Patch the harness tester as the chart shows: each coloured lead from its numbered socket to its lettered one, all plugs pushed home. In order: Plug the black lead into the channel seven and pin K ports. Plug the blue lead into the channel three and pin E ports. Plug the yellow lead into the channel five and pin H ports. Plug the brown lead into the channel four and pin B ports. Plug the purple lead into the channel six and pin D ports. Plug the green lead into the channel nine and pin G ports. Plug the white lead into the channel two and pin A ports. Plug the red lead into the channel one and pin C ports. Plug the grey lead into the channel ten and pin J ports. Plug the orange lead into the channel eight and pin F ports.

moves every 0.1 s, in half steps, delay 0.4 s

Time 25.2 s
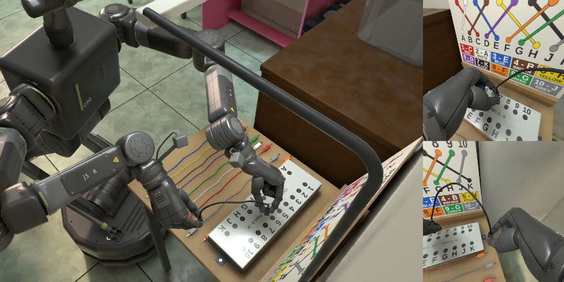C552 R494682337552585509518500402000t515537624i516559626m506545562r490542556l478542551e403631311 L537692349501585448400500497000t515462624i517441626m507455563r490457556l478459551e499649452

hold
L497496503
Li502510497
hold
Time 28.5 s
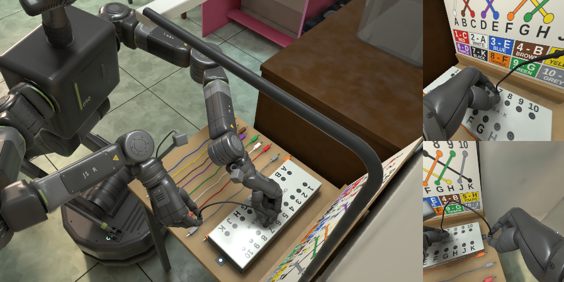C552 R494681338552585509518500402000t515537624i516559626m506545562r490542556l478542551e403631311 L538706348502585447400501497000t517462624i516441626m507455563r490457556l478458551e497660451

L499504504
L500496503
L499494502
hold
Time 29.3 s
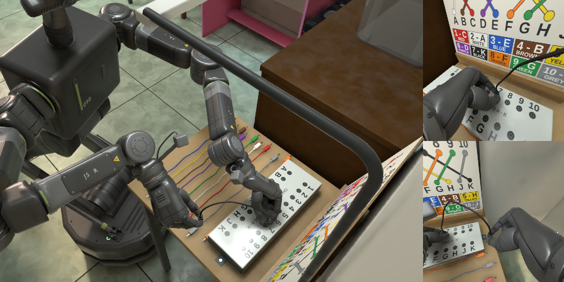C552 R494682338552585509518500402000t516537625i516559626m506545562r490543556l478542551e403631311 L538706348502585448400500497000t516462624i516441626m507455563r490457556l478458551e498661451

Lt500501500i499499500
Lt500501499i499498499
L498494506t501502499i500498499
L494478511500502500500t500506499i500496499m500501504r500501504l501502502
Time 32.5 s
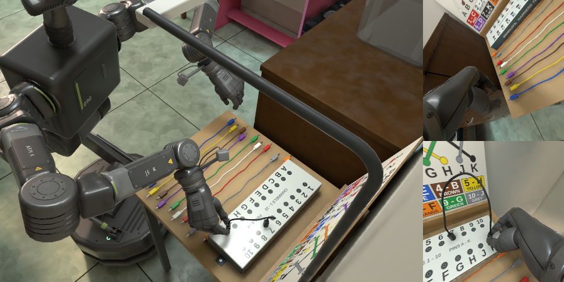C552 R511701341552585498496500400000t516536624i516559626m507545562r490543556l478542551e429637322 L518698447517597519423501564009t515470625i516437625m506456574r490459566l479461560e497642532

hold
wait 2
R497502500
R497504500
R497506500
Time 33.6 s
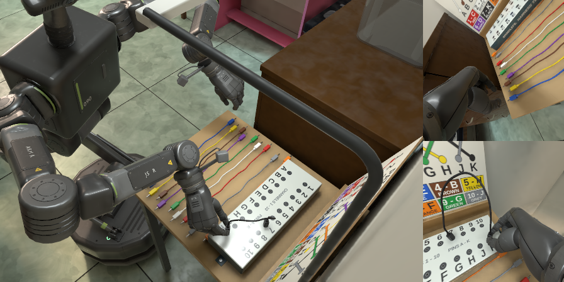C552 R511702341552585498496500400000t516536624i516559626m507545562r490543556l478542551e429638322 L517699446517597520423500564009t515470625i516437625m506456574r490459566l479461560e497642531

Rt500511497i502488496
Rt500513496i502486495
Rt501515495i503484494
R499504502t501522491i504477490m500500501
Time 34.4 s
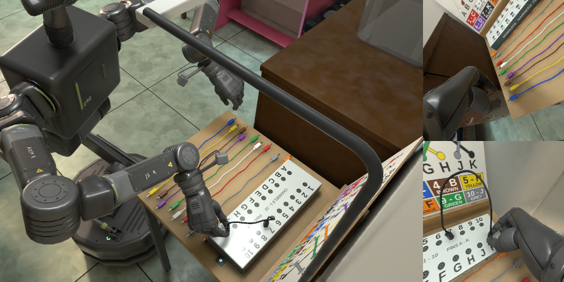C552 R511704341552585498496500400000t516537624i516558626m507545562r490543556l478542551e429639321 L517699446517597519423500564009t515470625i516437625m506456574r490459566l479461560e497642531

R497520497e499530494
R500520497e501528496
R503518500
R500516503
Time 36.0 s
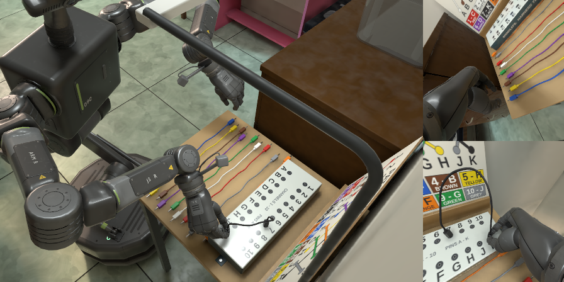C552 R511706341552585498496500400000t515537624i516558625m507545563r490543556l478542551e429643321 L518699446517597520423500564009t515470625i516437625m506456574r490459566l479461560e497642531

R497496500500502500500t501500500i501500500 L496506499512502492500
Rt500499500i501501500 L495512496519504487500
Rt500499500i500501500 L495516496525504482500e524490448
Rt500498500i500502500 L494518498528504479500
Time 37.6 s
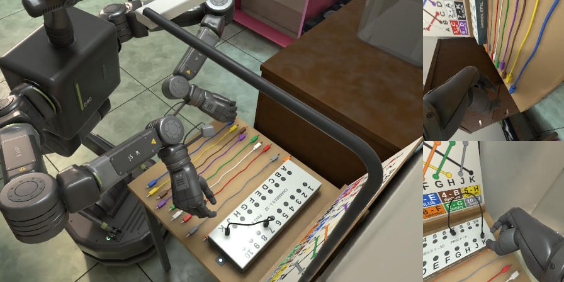C552 R501686349550587499500499400008t515530624i516563625m507543572r490540562l478540556e424632320 L517708446553561559429494570009t515470625i515437625m506456574r490459566l479461560e508643498

R440516552491470526500l501500501 L499496502500500500500
R439518553493470525500l501499501
R440518554494470526500e520488516
R440518554493470528500e525486520
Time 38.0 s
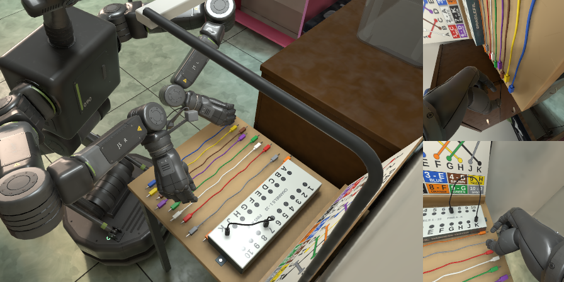C552 R489688359535594503519496402008t515530624i515564626m507543574r490540565l478540558e423629320 L517710446558554562430493571009t515470625i515437625m506456574r490459566l479461560e508645493

R441518553493470525500e529488524
R452516543494476521500
R464510532496482515500
R480504518498490509500
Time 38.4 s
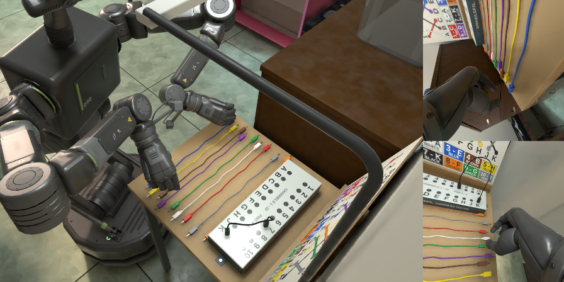C552 R476692370517599503541496409008t515530624i515564626m507544574r490540566l479539560e426628322 L517709446558554562430493571009t515470625i515437625m506456574r490459566l479461560e508644493

hold
hold
hold
hold
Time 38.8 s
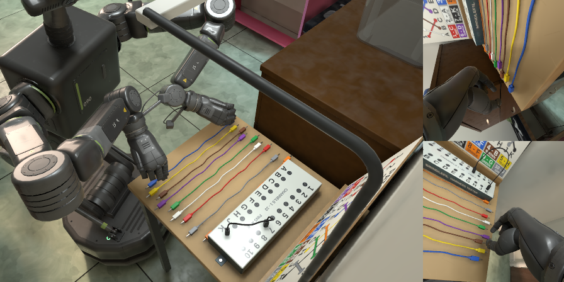C552 R465696379502600500556499417008t515530624i515564626m507544574r490540566l479539560e431626327 L517709446557554562430493571009t515470625i515437625m506456574r490459566l479461560e508644493

L499526502
L499552502500502500500
L496552502
L496532502e500518487
L493516505500496500500
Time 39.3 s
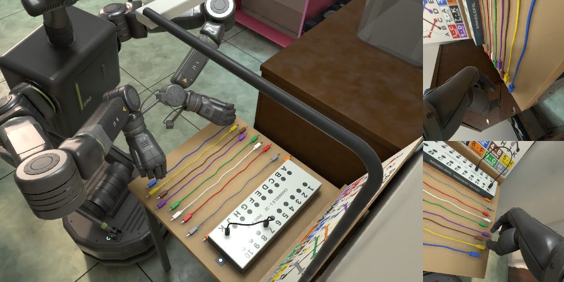C552 R464696379500600500558500418008t515530624i515564626m507544574r490540566l479539560e432626327 L517709446558554562430493571009t515470625i515437625m506456574r490459566l479461560e508644493

L491508508500490500500
L491508508500484500500
L495506506500484500500
L497504503500490500500
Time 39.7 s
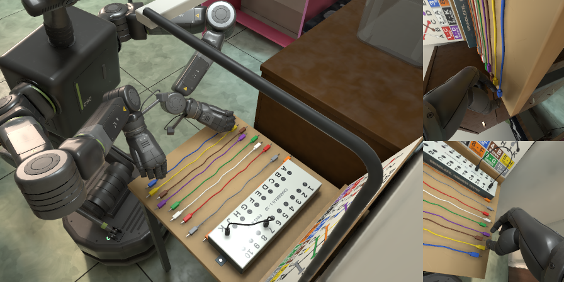C552 R465696379500600500558500418008t515530624i515564626m507544574r490540566l479539560e432626327 L516718446558554561431493572009t515470625i515437625m506456574r490459566l479461560e508650491

L497502503
hold
Li500501500
hold
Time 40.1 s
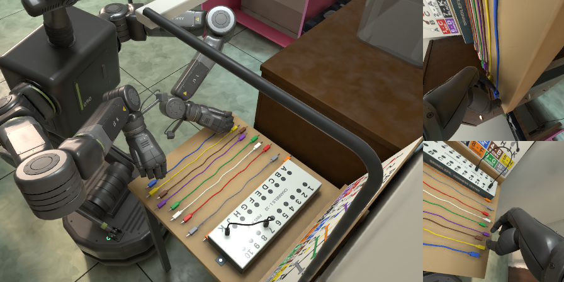C552 R465696379500600500558500418008t515530624i515564626m507544574r490540566l479539560e432626327 L515720448552554566425493565009t515470625i515436625m506456574r490459566l479461560e508653489

Lt500494500i501505500
L499500502502498501500
Lt500494500i501506500
L499502504t500494500i501507500
Lt500494499i501508499
Lt500496498i501507498
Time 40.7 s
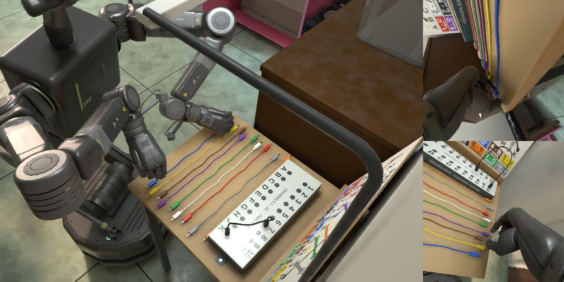C552 R464696379500600500558500418008t515530624i515564626m507544574r490540566l479539560e432626327 L515720448552553567423494564008t515469625i515436626m507456574r490459566l479461560e508654489

Lt501489496i502514495m500500498r500500498l500500498
Lt502482493i504521492m500500497r500500497l501500497
L496496505496500505500t502480492i504523490m500500497
L495486503491500508500m500500497r500500497l501499497
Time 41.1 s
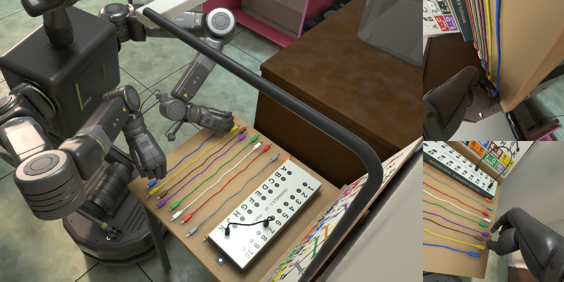C552 R464696379500600500558500418008t515530624i515564626m507544574r490540566l479539560e432626327 L515720447551553568423494563001t515463625i515439627m506456574r490459566l479461560e508654488

L493472502483500515500m500500497r500500497
L490460500474498520500t502486495i503516494m500500497l500500498
L490462500468496523500t502491497i502510497m500500497r500500497l500500498
L491472498467494522500t502490497m500500497l500500498e489484564
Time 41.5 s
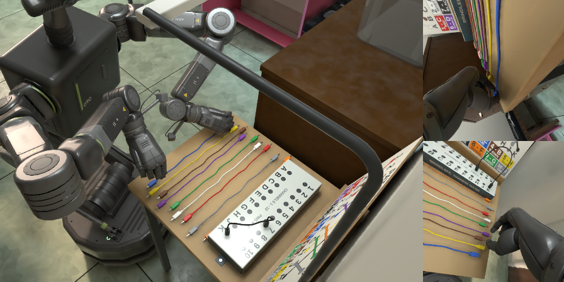C552 R465696379500600500558500418008t515530624i515564626m507544574r490540566l479539560e432626327 L515720448551554567423493563000t515462624i515441626m507456572r490459563l479461557e508654489

R497500503497500503500 L491482498466494519500m500500497r500499497l500499498e489488561
R497502503494498508500e512486517 L493484497466492519500m500500497l500499498
R497506507490496515500e520472532 L491486498465492521500
R496510512485494521500e531464548 L493486499465492521500m500499497r499499499l500499499
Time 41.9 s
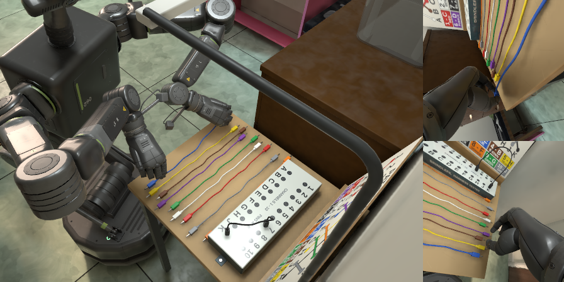C552 R465696379500600500558500418008t515530624i515564626m507544574r490540566l479539560e432626327 L513715447542570557423494563000t515463624i516441626m507456568r491460560l479460554e508649501

R494514513481494526500e539466563 L492488501465492521500
R494516513477494528500e543474561 L493490499465492521500
R494514513477492528500e542482563 L493486497465492518500
R493518512479492529500e540484568 L491488498465492518500
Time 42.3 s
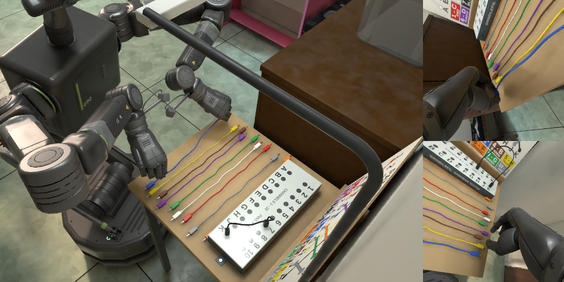C552 R464697380495600496559500419008t515530624i515564626m507544574r490540566l479539560e434623331 L511712446528587540420498560000t515463624i516441626m507456565r491459557l479459552e505648513

R494516511479492529500e537488569 L491488498466494519500
R494516511479494526500e536500563 L491490498465494521500
R493518512479494526500 L491490498465492521500
R491518511479492529500 L491490498465492521500
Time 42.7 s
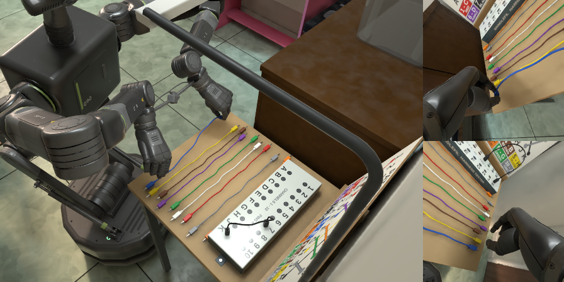C552 R463700382476595481563500422008t515530624i515564626m507544574r490540566l479539560e442618343 L509710445513597518417500556000t515463624i516441626m507455562r490458557l478458551e500649526

R493518512479492529500e536534547 L491488498465492518500
R491518511479492529500e535552536 L490492500466492519500t503489496i501512496r500499499
R491520511480492528500e533562529 L491492498466492519500t503490497i501511497
R491520511480492528500e529560531 L493492497465492521500
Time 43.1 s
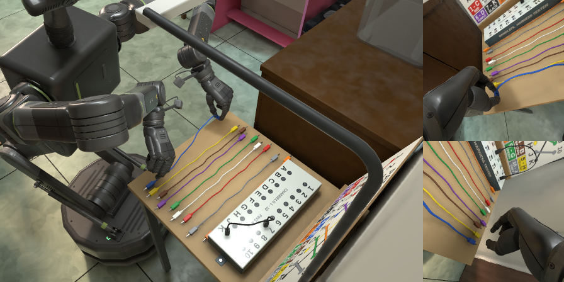C552 R461703384459584465566501425008t515530624i515564626m507544574r490540566l479539560e450617356 L507709444498600495414501551000t515463624i516441626m507455562r490458557l478458551e493652538

R492518509481494523500 L491492498468494518500
R494512508485496519500 L493494499476494514500t501490497
R495506503491496511500 L493496499485496509500
R497502500496498505500e504502514
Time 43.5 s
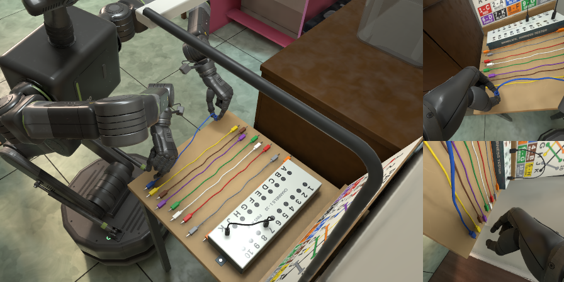C552 R459707386445568451570505428008t515530624i515564626m507544574r490540566l479539560e457627364 L505707443486595470411501546000t516463624i516441626m507455562r490457556l478458551e486654547

Re501494508 L497498497497500500500
L498498499
hold
hold
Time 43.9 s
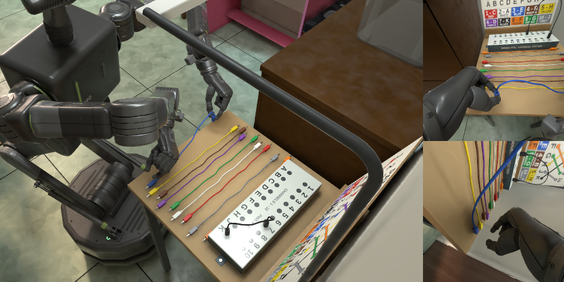C552 R458709387438554443571507430008t515530624i515564626m507544574r490540566l479539560e461634370 L504706442478586454409500542000t516463624i516441626m507455562r490457556l478458551e480655552

hold
R497500497
hold
hold
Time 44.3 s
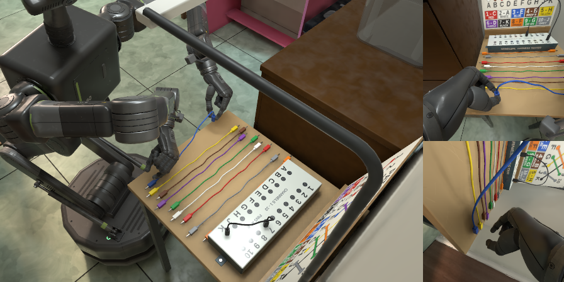C552 R458709387438553442571507430008t515530624i515564626m507544574r490540566l479539560e461633371 L504706442478585452409500542000t516463624i516441626m507455562r490457556l478458551e480655553

hold
R496526499500498500500e506526502
R492550501e510548503
R492546501500498500500e509548502
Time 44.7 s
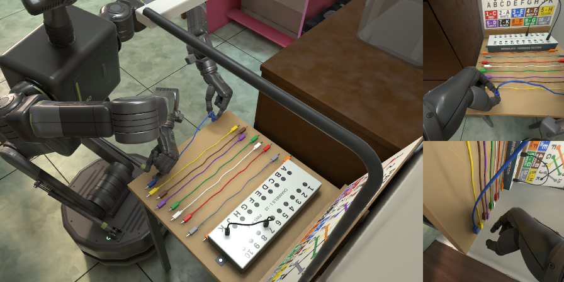C552 R458709387438554442571507430008t515530624i515564626m507544574r490540566l479539560e461633371 L504706442478585452409500542000t516463624i516441626m507455562r490457556l478458551e480655553

R494526501
R493510502 Lt500490497i502511496
R491502505
R489498507
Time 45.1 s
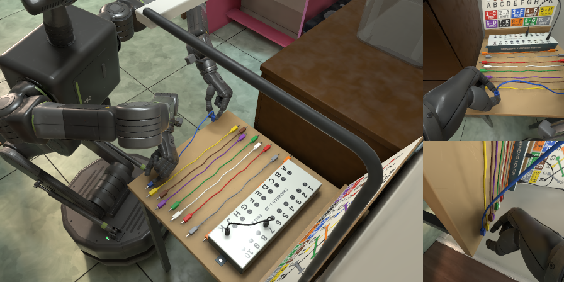C552 R457716387439553442572507431008t515530624i515564626m507544574r490540566l479539560e462638371 L504706442478585452409500542000t516463624i516441626m507455562r490457556l478458551e480655552

R489498507
R492490504i500498499
R497478500e499480502
R505460494500508500500e494462495
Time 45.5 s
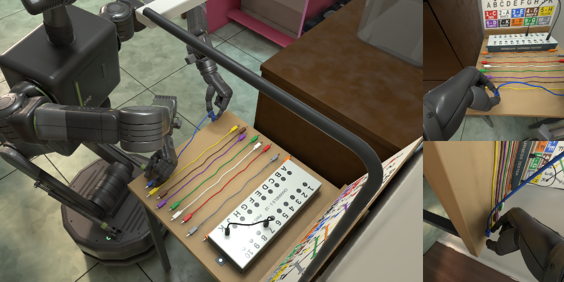C552 R456718388439553441572507431009t515530624i515564626m507544574r490540566l479539560e462642372 L504706442478585452409500542000t516463624i516441626m507455562r490457556l478458551e480655552

R508450491500516500500i500501500e489450491
R505460491
R501484496
hold
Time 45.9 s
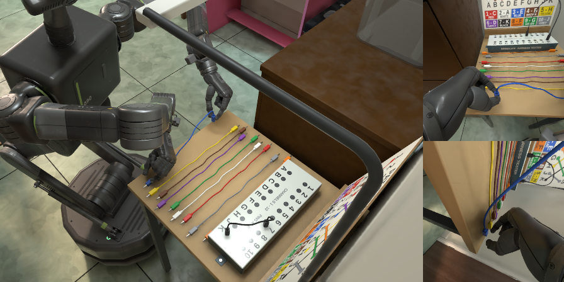C552 R455715389439554442572507431008t515530624i515562625m507544574r490540566l479539560e462640372 L504706442478585452409500542000t516463624i516441626m507455562r490457556l478458551e480655552

hold
hold
R493510502500486500500
R490522502500472500500e507522511
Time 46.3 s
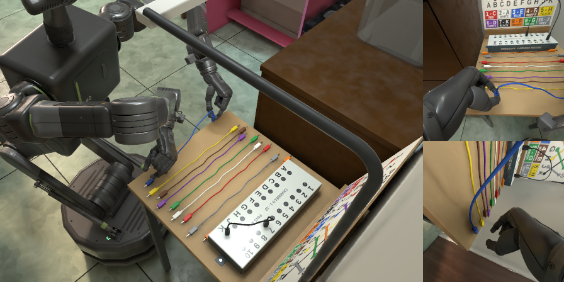C552 R456709388435554446567507426008t515530624i515563625m507544574r490540566l479539560e461633371 L504706442478585452409500542000t516463624i516441626m507455562r490457556l478458551e480655552

R490532502500476500500e508532509
R494534501e507536503
R498530499e506530502
R497526500e504526501
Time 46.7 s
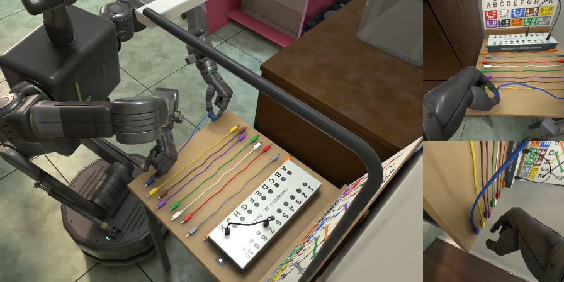C552 R456711388439553442572507431008t515530624i515563625m507544574r490540566l479539560e461634372 L504706442478585452409500542000t515463624i516441626m507455562r490457556l478458551e480655552

R493516502501498498500e502516507
R489508507501494498500e502510510
R488506508500494500500
R491506505500494500500
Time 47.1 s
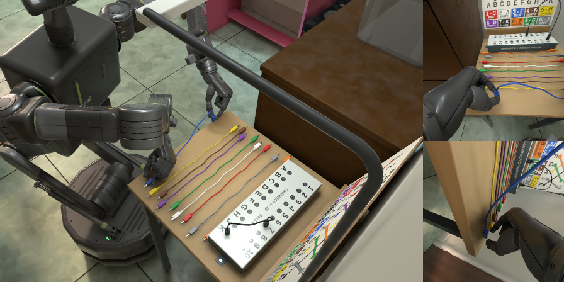C552 R456718388443553437577507436008t515530624i515563625m507544574r490540566l479539560e463640373 L504706442478585452409500542000t515463624i516441626m507455562r490457556l478458551e480655552

hold
hold
hold
R497500500500502500500t500503500i500499501
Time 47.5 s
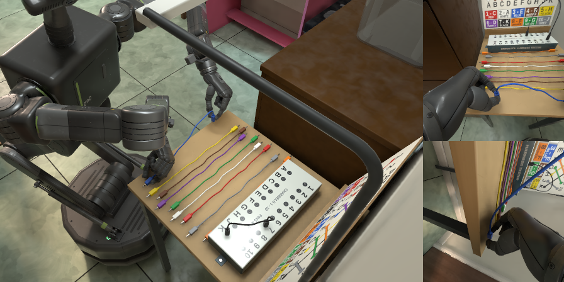C552 R454720389445553436579507439008t515530624i515563625m507544574r490540566l479539560e463643374 L504706442478585452409500542000t515463624i516441626m507455562r490457556l478458551e480655553

Rt500505500i500497501
Rt500505500i500496500
Rt500505500i501493500
Rt500505500i501492499
Rt500505500i501492499
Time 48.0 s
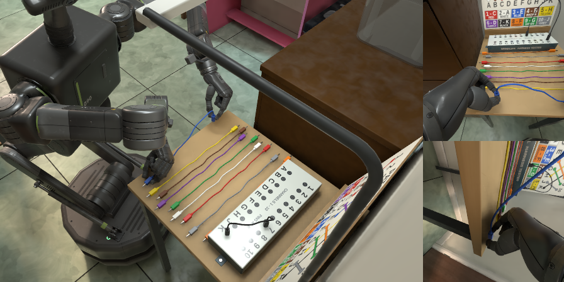C552 R454720390446553435579507439008t515531624i515563625m507544574r490540566l479539560e463643375 L504706442478585452409500542000t515463624i516441626m507455562r490457556l478458551e480655552

Rt500505498i501492497l500500499
R496500499503500500500t502512495i503485494m500500498r500500498l500500498
R497490500508500496500t502519492i504478491m500500497r500500497l501500497
R499478502513500490500i504478491m500500497r500500497e493486471 L500496497
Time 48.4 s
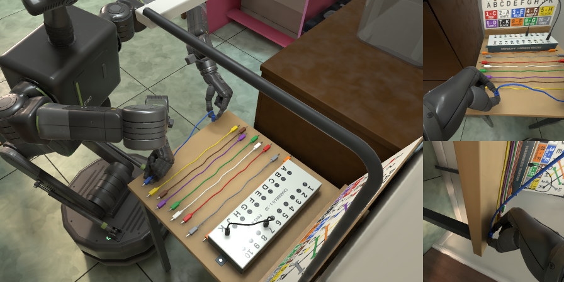C552 R454720390446553435579507439001t515536625i515561627m507544574r490540566l479539560e463643375 L504706442478585452409500542000t515463624i516441626m507455562r490457556l478458551e480655552

R506462499520502482500t502516494i503482494m500500497r500500497l501501497e486478450 L504492488500498500500
R514454496525506476500t502510496i502488496m500500497r500500497e481468438 L510488478500496500500
R528456484524512471500t501509497i501490497m500500497l500500498e475442449 L522482464501492498500
R541462474521516468500m500500497r500500497l500500498e469418462 L529478454501490498500
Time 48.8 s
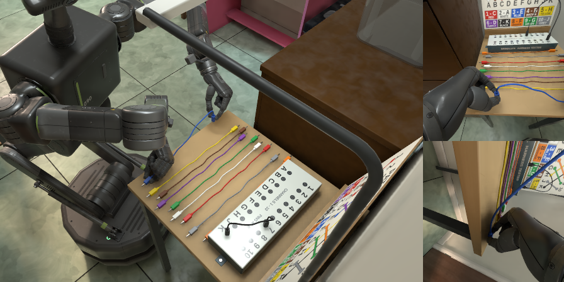C552 R454720390446555436579507439000t515537624i516559626m507544572r490540564l479539558e463643374 L504706442478585452409500542000t515463624i516441626m507455562r490457556l478458551e480655552

R551462469518518468500m500500497l500500498e466418469 L533474450500488500500
R551464469518518468500i502491497m500500497r500501497l500501498e465442461 L533476450500488500500
R549464468518516468500 L533476447500488500500t502489497
R548466467518516468500t502510497m500500497l500501498 L533474447501488498500
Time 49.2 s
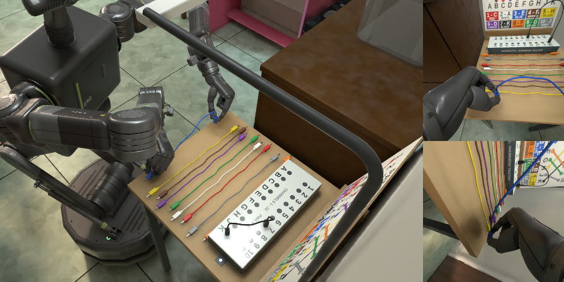C552 R458713389454572448578504437000t515537624i516559626m507544569r490540561l479540555e459636363 L507704438479585452408500540000t515463624i516441626m507455562r490457556l478458551e484655549

R548468467517518467500 L532476448500488500500
R549466468517518467500m500501498r500501499l500501499 L533474450498488499500
R549466468518518465500 L533476450500488500500e531488443
R548468469519516467500 L533474450501486498500e529484439
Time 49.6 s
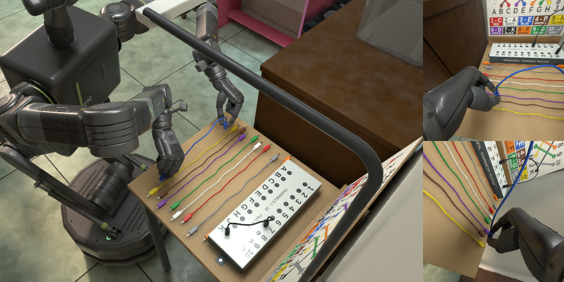C552 R469706384466587463569496428000t515537624i516559626m507544565r490541558l479540552e452623355 L514700427483585451405500532000t516463625i516441626m507455562r490457556l478458551e493654538

R546468468518516468500r499501499 L532474448501488498500e526486436
R546466468517518467500 L532474448498488499500e522490438
R548468469517518467500 L533476450498488499500e520490441
R548470469518516468500 L533474450500488500500
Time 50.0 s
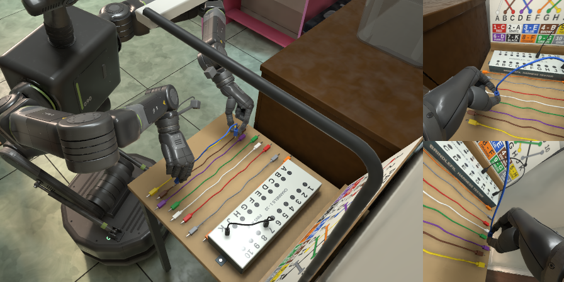C552 R480700378484596478558491419000t515537624i516559626m507545563r490541557l478541551e445620345 L522695417487585449403500524000t516463625i516441626m507455562r490457556l478458551e500653526

R548470469518516468500 L533474450500488500500
R546470468517518467500 L533474447501488498500
R547470471517518467500 L534476448500488497500
R547470471517518467500 L533474450498488499500
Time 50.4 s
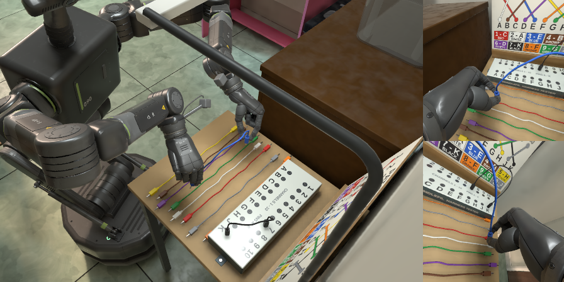C552 R491694372505599491545490411000t515537624i516559626m507545563r490542556l478541551e438619337 L529690406492585448401500516000t516463625i516441626m507455562r490457556l478458551e505650514

R547470471519518467500 L532476451500488500500
R547470471518516468500 L533476450500488500500e502482434
R537476476514514473500 L539482446501488498500
R525482485509510479500 L547490443500492497500i501512496
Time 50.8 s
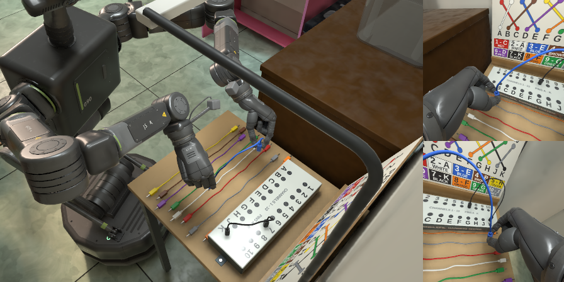C552 R502688366527596501532492405000t515537624i516559626m507545563r489542556l478541551e433621331 L536686395496586448400500507000t516463625i516441626m507455562r490457556l478458551e508648501

R513490493 L558506439498494499500t502487495i502514495
L565522439t502485494i503516494
L555546452t502483494i503517494e489526432
L536564468t502481493i503519492e491532451
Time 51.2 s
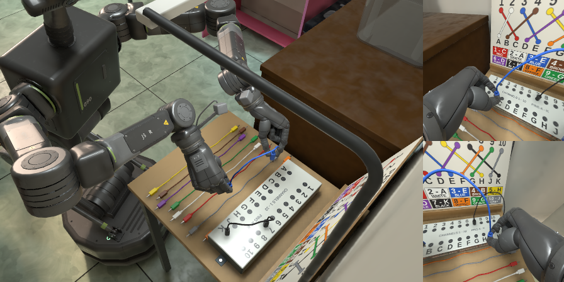C552 R512683361545589508521498402000t515537624i516559626m507545563r489542556l478541551e431624327 L543682386499586448400499500000t516463625i516441626m507455562r490457556l478458551e508645488

R497496503t503510497r500501500 L521570484t502479492i503521491e493538471
L509564492e494538482
L503546500t502482493i503518493
L499530502t501489496i502512496l500500499
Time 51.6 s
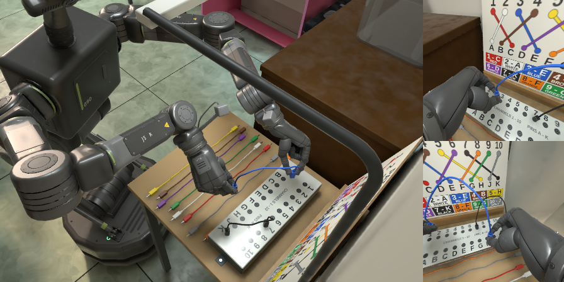C552 R515681359551585509517500402000t515537624i516559626m507545563r489542556l478541551e430625327 L556686372501586448400499497000t516463624i516441626m507455562r490457556l478458551e506649472

L499512502t501490497i502510497
hold
hold
hold
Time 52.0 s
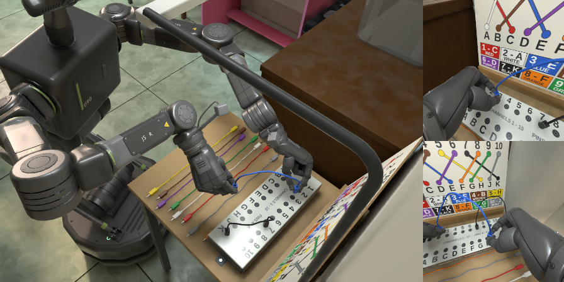C552 R515681359551585509517500402000t516537624i516559626m507545563r490543556l478541551e430625327 L559699369502585448400500497000t516463624i516442626m507455562r490457556l478458551e505655468

hold
hold
R499496504 L499498504
hold
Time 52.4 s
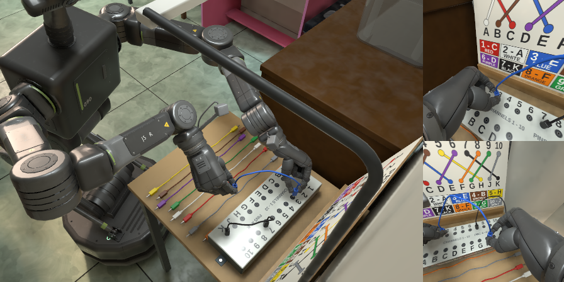C552 R515681359551585509517500402000t517537624i516559626m507545563r490543556l478541551e430625327 L559701369502585448400500496000t516463624i516441626m507455562r490457556l478458550e505656468

hold
L497496503
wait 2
L497500500
L497502500
L497506500
